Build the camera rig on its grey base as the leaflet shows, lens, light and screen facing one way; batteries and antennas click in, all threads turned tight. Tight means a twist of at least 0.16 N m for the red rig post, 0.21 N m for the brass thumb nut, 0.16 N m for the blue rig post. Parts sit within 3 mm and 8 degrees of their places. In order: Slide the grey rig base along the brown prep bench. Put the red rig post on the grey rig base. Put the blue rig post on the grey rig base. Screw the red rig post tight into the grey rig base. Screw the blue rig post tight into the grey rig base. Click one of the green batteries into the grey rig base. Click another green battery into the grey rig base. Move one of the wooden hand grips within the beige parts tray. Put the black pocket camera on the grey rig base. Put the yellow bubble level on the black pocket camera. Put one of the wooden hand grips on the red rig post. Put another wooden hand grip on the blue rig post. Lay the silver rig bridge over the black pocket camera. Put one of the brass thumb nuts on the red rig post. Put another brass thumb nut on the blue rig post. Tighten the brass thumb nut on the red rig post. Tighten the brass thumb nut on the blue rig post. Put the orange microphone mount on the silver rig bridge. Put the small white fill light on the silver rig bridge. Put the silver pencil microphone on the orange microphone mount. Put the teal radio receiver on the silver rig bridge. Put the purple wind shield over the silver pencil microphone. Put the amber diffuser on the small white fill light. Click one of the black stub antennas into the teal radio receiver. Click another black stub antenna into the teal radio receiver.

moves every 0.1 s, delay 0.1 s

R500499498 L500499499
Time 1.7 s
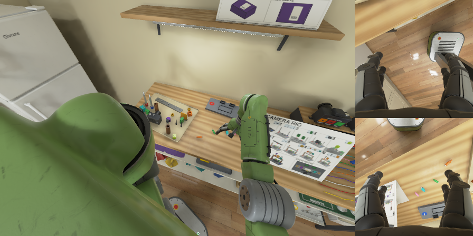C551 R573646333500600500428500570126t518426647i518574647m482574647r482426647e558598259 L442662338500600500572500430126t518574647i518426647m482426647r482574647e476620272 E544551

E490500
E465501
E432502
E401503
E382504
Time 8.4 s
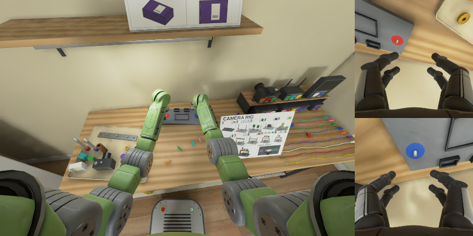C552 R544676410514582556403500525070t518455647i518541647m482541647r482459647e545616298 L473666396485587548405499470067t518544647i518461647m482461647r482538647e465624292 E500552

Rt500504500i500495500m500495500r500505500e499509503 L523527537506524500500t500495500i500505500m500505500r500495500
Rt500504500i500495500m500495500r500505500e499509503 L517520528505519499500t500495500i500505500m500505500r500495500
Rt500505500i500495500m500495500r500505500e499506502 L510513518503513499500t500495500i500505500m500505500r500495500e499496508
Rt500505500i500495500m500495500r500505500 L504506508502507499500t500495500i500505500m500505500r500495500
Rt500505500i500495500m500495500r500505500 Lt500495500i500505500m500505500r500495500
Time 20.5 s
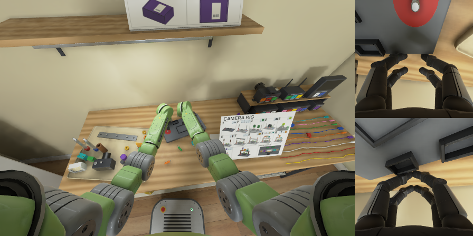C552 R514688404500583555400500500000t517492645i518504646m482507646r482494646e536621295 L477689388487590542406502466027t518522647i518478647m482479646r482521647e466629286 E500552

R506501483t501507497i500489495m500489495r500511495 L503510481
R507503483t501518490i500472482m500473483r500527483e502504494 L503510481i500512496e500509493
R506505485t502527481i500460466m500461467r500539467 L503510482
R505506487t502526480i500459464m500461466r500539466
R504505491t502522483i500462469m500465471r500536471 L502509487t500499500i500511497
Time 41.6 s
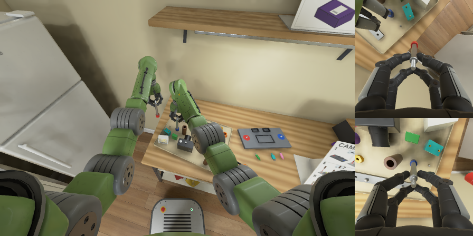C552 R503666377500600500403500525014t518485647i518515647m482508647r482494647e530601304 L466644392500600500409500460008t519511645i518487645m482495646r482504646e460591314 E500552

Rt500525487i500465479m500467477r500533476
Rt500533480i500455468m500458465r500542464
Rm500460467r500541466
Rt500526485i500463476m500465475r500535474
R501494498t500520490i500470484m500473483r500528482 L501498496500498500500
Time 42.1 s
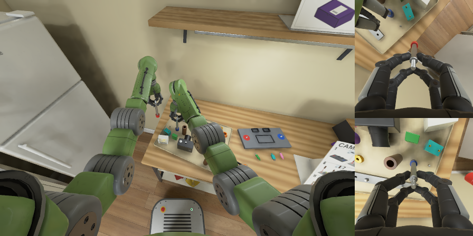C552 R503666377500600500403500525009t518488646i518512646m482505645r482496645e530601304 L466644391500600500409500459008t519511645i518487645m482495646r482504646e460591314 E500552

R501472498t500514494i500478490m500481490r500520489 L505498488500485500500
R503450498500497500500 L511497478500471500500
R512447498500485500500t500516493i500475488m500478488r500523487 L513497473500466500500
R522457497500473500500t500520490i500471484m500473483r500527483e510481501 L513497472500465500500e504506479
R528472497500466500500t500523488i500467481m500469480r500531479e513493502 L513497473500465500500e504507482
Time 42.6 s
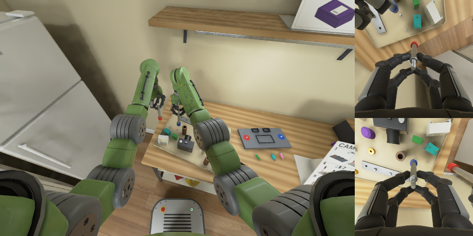C552 R508646377500600501400500504010t518487646i518512646m482506645r482496646e532593303 L471644381500600501438500421008t519511645i518487645m482495646r482504646e462594305 E500552

R531484499500462500500t500526485i500463477m500466476r500534475 L513498474500465500500
R531495499500461500500t500529483i500460473m500462472r500538471 L513499475499465500500
R530500499500462499500t500532480i500457468m500459467r500541466e514500500 L513498475499465499500e502497492
R530502499500462499500 L512497474499465499500
R530502498500462500500t500531481e514504501 L512498473500464500500
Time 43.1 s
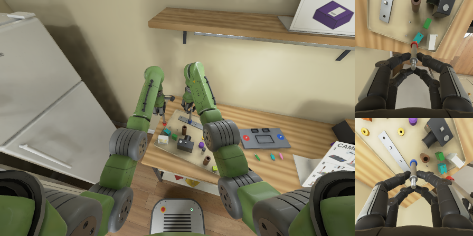C552 R526644377499600500428500431009t518488645i518512646m482505645r482496645e540593301 L479644366500600501507501400008t519511645i518487645m482495646r482504646e463596293 E500552

R530502497500461500500 L512498473500464500500e503503482
R530502498500461499500e513502500 L513497473499465500500e503508483
R530502499500462499500e512502501 L512498474499465500500e502508484
R530503498500462500500e513502501 L512498475499465500500e502507484
R529502498500462500500e513500500 L512497475500465500500e502507484
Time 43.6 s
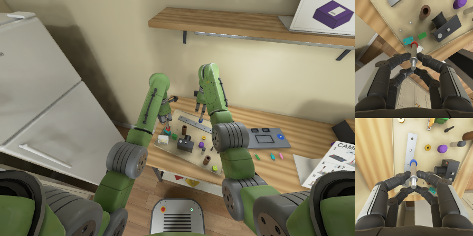C552 R541645377499600500485500401009t518488646i518512646m482505645r482496645e547594301 L485643354500600501562501422008t519511645i518487645m482495646r482504646e464599282 E500552

R529503498500462499500e512503501 L512498474500465500500e501508484
R529502498501461499500e513501501 L511498476499468499500e500506486
R529501499501461500500e513502501 L509498480499473499500
R529501499500462500500e513502502 L505498488499484500500
R529504498500462499500e513503502
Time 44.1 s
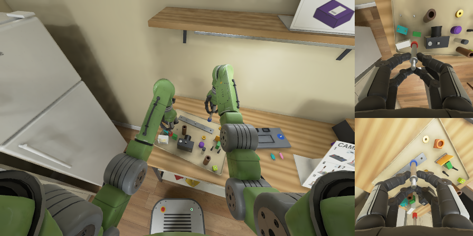C552 R557647377500600500554500416009t518488646i518512646m482505645r482496645e554596301 L490642344500600501593500463008t519511645i518487645m482495646r482504646e464601274 E500552

R530503499500461499500e513501502
R529503499500461500500e513501503 L499500500500500500500
R529502499501462500500e513500503
R528502498501463500500e513500503
R526501497500465500500e512499503
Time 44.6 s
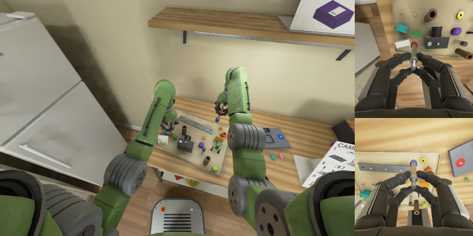C552 R575649377500600500598500480009t518488646i518512646m482505645r482496645e561596301 L490642344500600500593500464008t519511645i518487645m482495646r482504646e464601274 E500552

R522501497500470499500
R513499499501482499500
hold
Lt499471483i500542469
hold
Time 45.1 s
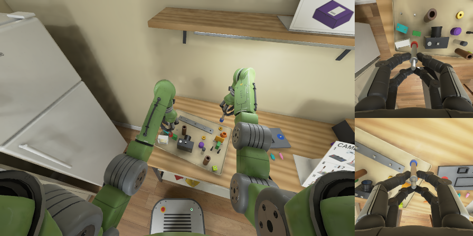C552 R580650377501600500600499502009t518488646i518512646m482505645r482496645e564595301 L490642344500600500593500464008t519512645i518487645m482495646r482504646e464601274 E500552

hold
R499499498
B500498499
B501491495
B503480488
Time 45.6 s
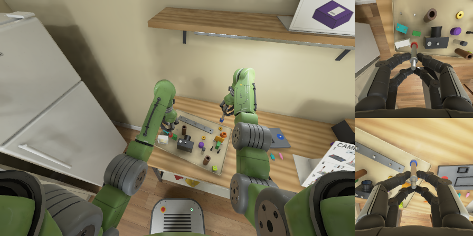C552 R581649377501600500600499502009t518488646i518512646m482505645r482496645e565595301 L490642344500600500593500464008t518512645i518487645m482495646r482504646e466601274 E500552

R503500499500500501500 B504469482
B504460477
B505453473
B506448470
B506445469
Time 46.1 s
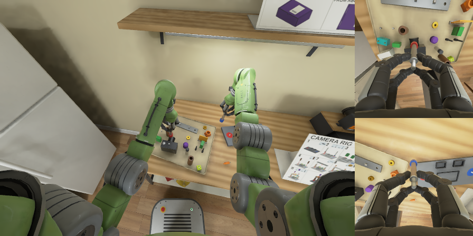C552 R580650376500600500600500502009t518488646i518512646m482505645r482496645e560595301 L490642344500600500593500464008t518512645i518487645m482495646r482504646e460601273 E500552

B505445468
B505446468
B505449469
B505453473
B505460477
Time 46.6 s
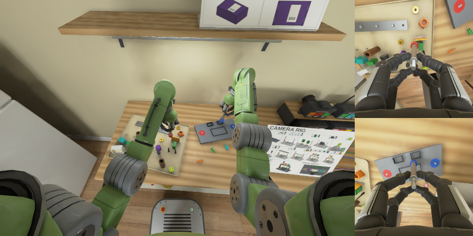C552 R580650376500600500600500502009t518488646i518512646m482505645r482496645e560595301 L489642344499600500593501464008t518512645i518487645m482495646r482504646e460601273 E500552

B504468481
B502478487
B501488493
hold
hold
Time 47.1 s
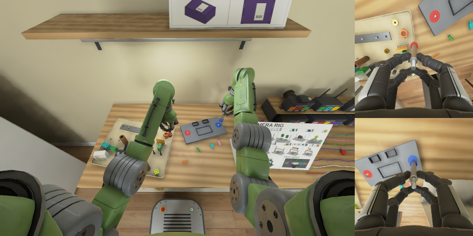C552 R579650376500600500600500502009t518488646i518512646m482505645r482496645e562595301 L488642344499600500593501464008t518512645i518487645m482495646r482504646e462601274 E500552

hold
hold
hold
hold
hold
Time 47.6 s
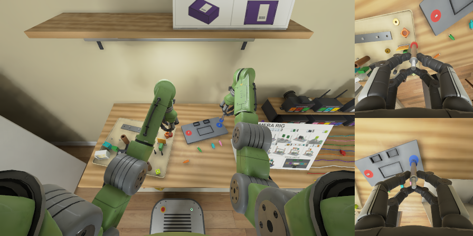C552 R580650376500600500600500502009t518488646i518512646m482505645r482496645e563595301 L490642344499600500593500464008t518512645i518487645m482495646r482504646e464601274 E500552

hold
hold
R496507499 L516508508
R496516500500500499500 L535518518
R497518501499500499500 L543521523
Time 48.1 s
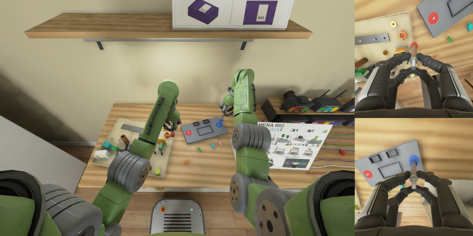C552 R580654377501600500600499502009t518488646i518512646m482505645r482496645e564597302 L500647349499600499593500464008t518512645i518487645m482495646r482504646e469602280 E500552

R498513501 L544520523501500500500
L541519521502500500500
L535517517
L526512512
R498498497 L518507508
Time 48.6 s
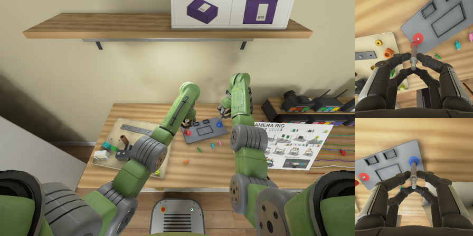C552 R579657377501600499600499502009t518488646i518512646m482505645r482496645e563599301 L517656358498600500593501464008t518512645i518487645m482495646r482504646e480602291 E500552

L509503504
hold
hold
hold
hold
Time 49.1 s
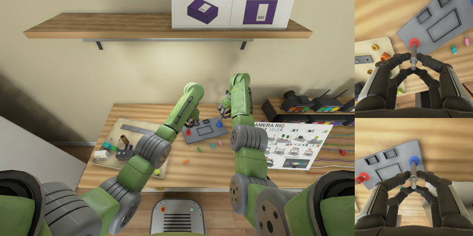C552 R579657377501600499600499502009t518488646i518512646m482505645r482496645e563599301 L520658360499600501593501464008t518512645i518487645m482495646r482504646e482602292 E500552

hold
hold
R498498498
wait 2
R499498499
hold
R500500499 L499500499t500472483i499543468
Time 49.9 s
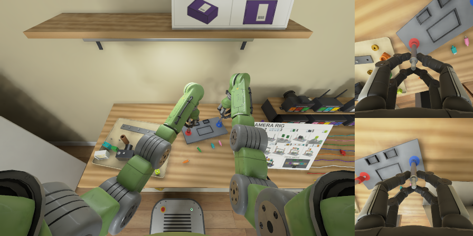C552 R579657377501600499600499502009t518488646i518512646m482505645r482496645e563599301 L520658360499600501593501464008t518512645i518487645m482495646r482504646e482602292 E500552

R500502499 L499502499
R500503499 L499504499
R500504499 L499504499
R500504498 L498504499
R499504498 L498503499
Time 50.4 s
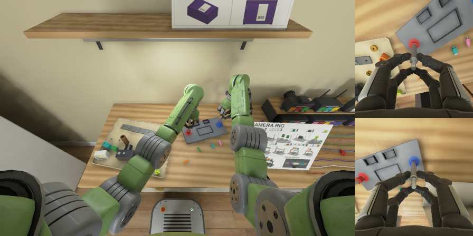C552 R579660377501600499600499502009t518488646i518512646m482505645r482496645e563600301 L520660360499600501593501464008t518512645i518487645m482495646r482504646e482603292 E500552

R499504498 L499504498
R499504499 L499504498
R499504499 L499504499
R499502498
hold
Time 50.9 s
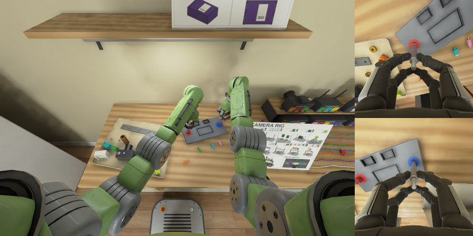C552 R579662377501600499600499502008t518488645i518512646m482505645r482496645e563601302 L520661361499600501593501464008t518512645i518487645m482495646r482504646e482604293 E500552

R498500499500499500500
hold
R498500499500501500500 L498502498500501500500
R496499500500519500500 L496502499500519500500
R494498501500542500500 L494500501499541500500i499542468
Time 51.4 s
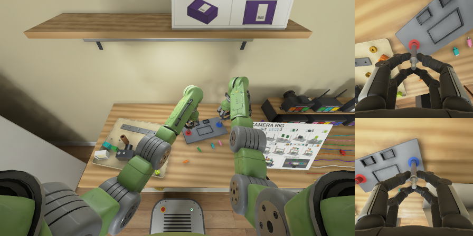C552 R579662377501600499600499491008t518488645i518512646m482505645r482496645e563602302 L519661361500600502588501453008t518512645i518487645m482495646r482504646e481605293 E500552

R493498502500554500500 L493500503499553500500
R493498504500556500500 L494500505500556500500
R494498505500556500500 L496500506500556500500i499542469
R495499506500557500500 L497500506500556500500
R497499507500557500500 L499500507500556500500
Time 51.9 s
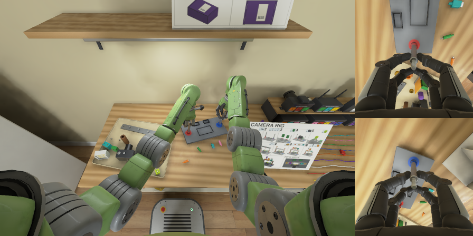C552 R576662380499600499531499405008t518488645i518513646m482505645r482496645e562605304 L517661365501600501495501400008t518512645i518488645m482495646r482504646e481607296 E500552

R498499507500557500500 L500500507500556500500i499542468
R500499508500556500500 L502500506500556500500i499542469
R502499507500556500500 L503500505501556500500i499542469
R504499506500557500500 L505500504501556500500i499542469
R505499506500557499500 L506500503500556500500i499542469
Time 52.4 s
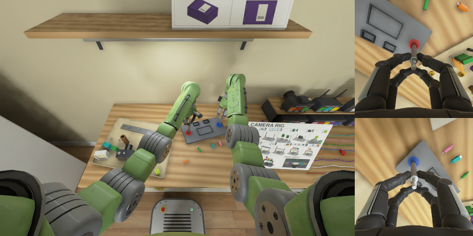C552 R577662384498600499431498427008t518488645i518513646m482505645r482496645e563607308 L520661368501600500410501456008t518512645i518488645m482495646r482504646e483608300 E500552

R506499504500556499500 L506501502500556500500i499542469
R507499503500556500500 L507501500500555500500i499542469
R508499501500557500500 L507500498500555500500i499542469
R508499499500557500500 L507501497500556499500i499542469
R508499498500556500500e503501501 L506501495501556499500i499542469e504510501
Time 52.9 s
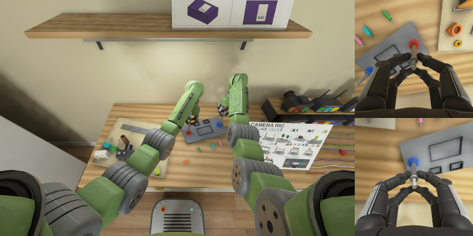C552 R580662385498600501401498516008t518488645i518512646m482505645r482496645e565609310 L523662368500600498412501548008t519512645i518488645m482495646r482504646e486608302 E500552

R507499496500556499500e502497501 L505500494501555500500i499542469e504512499
R506499494500556499500 L504501493500555500500i499542469
R505499493501557500500 L503501492500556500500i499542469
R504499492500557500500 L501501491500556499500i499542469
R502499491500556500500 L500501491500556499500i499542469
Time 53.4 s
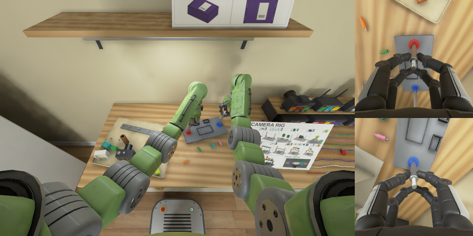C552 R584661382500600501477499597008t518488645i518512646m482505645r482496645e566612307 L526661364499600499509501600008t519512645i518487645m482495646r482504646e487612300 E500552

R500499491500556500500 L498501491500556500500i499542469
R499499491500557500500 L496501491500555500500i499542469
R497499492499557500500 L495501492500555500500i499542469
R495499493499555500500 L494501493500554500500i499542469
R496499495500537500500 L495501495500537499500i499542469
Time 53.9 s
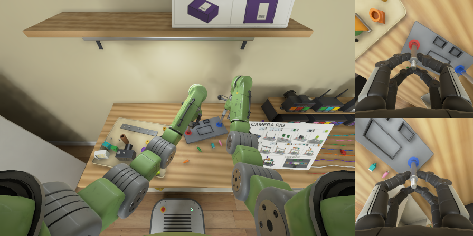C552 R582661378501600500571499570008t518488645i518512646m482505645r482496645e565616305 L524661361499600501589501546008t519512645i518487645m482495646r482504646e486617296 E500552

R498499497500514500500 L498501497499515499500i499542469
L499501498499503500500i499542469
R500499499500500500500 Li499542469
Li499542469
Rt500526485i500461474m500464474r500536473 Lt500475487i499538475m500538472r500461471
Rt500512495i500482492m500483491r500517491 Lt500489496i499518492m500518491r500482491
Rt500499500i500500501m500500501r500500501 L500500498t500501500i500500501m500500501r500500501
Rt500499500i500501500m500501500r500499500 Li500499500m500499500r500501500
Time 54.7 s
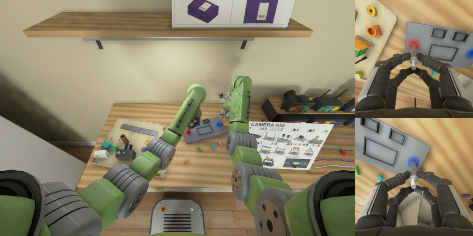C552 R582661378501600500575499566010t518486646i518513646m482506646r482495646e565617304 L523661361499600500592501540010t519513646i518486646m482494647r482505647e485618296 E500552

Rt500499500i500502500m500501500r500499500 Lt500502499i500499499m500499499r500501499
Rt500499499i500502499m500501499r500499499 Lt500502500i500499500m500499499r500501499
Rt500497499i500504499m500504499r500496499 Lt500504500i500497500m500496499r500504499
Rt500493500i500506500m500510500r500488500 Lt500507501i500494501m500489500r500511500
R499498499500499500500t500493501i500504501m500510501 L499499499500498500500t500505501i500493500r500512500
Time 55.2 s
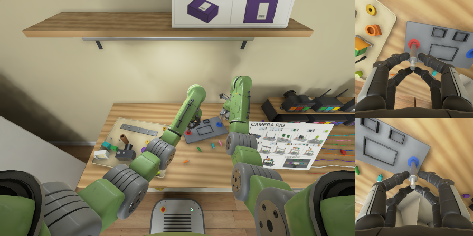C552 R582661378501600500575499566020t518482645i518517646m482511645r482490646e565617304 L523661360499600500592501540020t519518646i518482646m482489646r482510646e485618296 E500552

R501498501500481500500t500497501m500508501r500491501 L501498500500481500500t500502501i500496501
R503497503500459500500t500501500 L503498502500459500500i500500501m500496500
R504498505500448500500t500503500r500498500 L504498503500448500500i500503500
R502499506501445500500m500501500 L504498505501445500500i500503500m500499500
R500499506501445500500 L503499507501445500500
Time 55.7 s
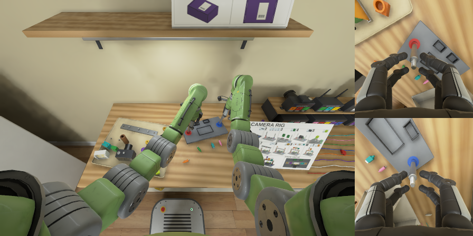C552 R584661381500600501512499599023t518480646i518520647m482519647r482481646e566614306 L525661362499600499542501591024t519520647i518480647m482481646r482519647e486614298 E500552

R498498507500445500500 L500499507500445500500
R496498507500445500500 L498499507500445500500
R495499505501445500500 L496499507500446500500
R493499504501445500500 L495498506500445500500
R492498503501445500500 L494499504500445500500
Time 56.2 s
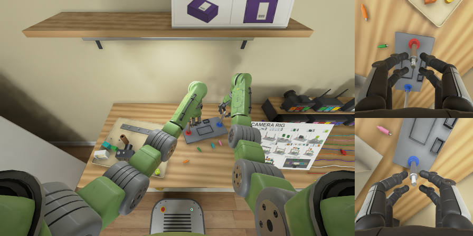C552 R582661384499600501420499560023t518481646i518520647m482519647r482481646e566609309 L525661367500600498442501582023t519520647i518481647m482481646r482520647e487607301 E500552

R492498502501445499500 L492499503501445500500
R491499500500445500500 L491499502501445500500
R490499498500445500500 L491499501500445500500
R491498497501446500500 L491500499500445500500
R492499495500446500500 L490499498500445500500
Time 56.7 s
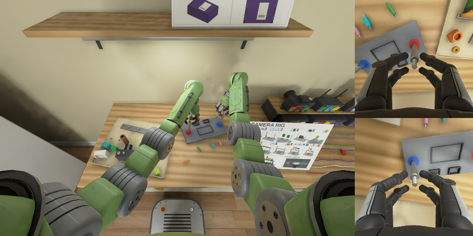C552 R578661385498600500412499452023t518481646i518520647m482519647r482481646e564606309 L521661368501600500402500480023t519520647i518481647m482481646r482520647e484605300 E500552

R492499493500445500500 L491499496500446500500
R493499492501445500500 L492499494500446500500
R495499491500445500500 L493499492500445500500
R497499490500445500500e498500496 L494499491500445500500
R498498490501445500500 L495499491500445500500
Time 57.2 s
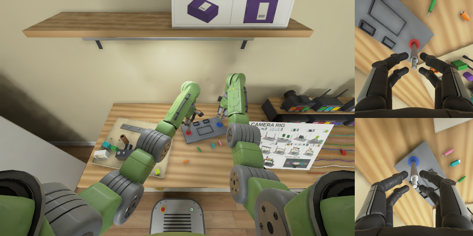C552 R575661382499600499487499401023t518481646i518520647m482519647r482481646e563605306 L517661366501600500458501409023t519520647i518481647m482481646r482520647e481603297 E500552

R500499490500445500500 L498499491500445500500
R502499491500445500500 L499500490500445500500
R504499492500445500500 L501499491500445500500
R505499492500445500500 L503499491500445500500
R506499494500445500500 L504499492500445500500
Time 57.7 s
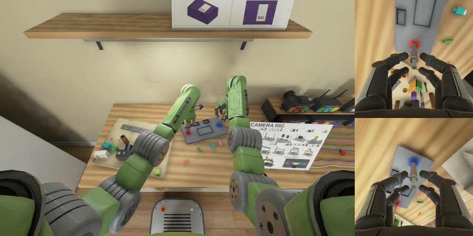C552 R577662378500600498580499440023t518481646i518520647m482519647r482481646e563604302 L518662362500600501558501418023t519520647i518481647m482481646r482520647e481599293 E500552

R506499495501446500500 L505499493500447500500
R503499497501464500500 L503499496500464500500
R501499498500486500500 L501499498500486500500
Le500526501
L499500499500500500500
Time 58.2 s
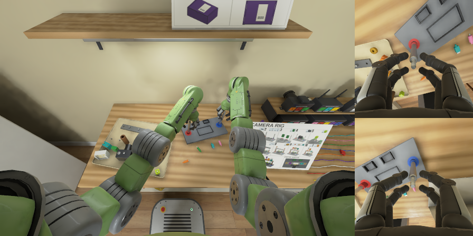C552 R579662377501600499599499489023t518481646i518520647m482519647r482481646e563602301 L520662360499600501591501459023t519520647i518481647m482481646r482520647e481596292 E500552

Le500533501
L499499498
hold
Rt500501500i500498500m500499500r500501500 Lt500498500i500502500m500501500r500498500
R498499499t500504500i500494500m500495500r500505500 L498500499t500495500i500505500m500504500r500495500
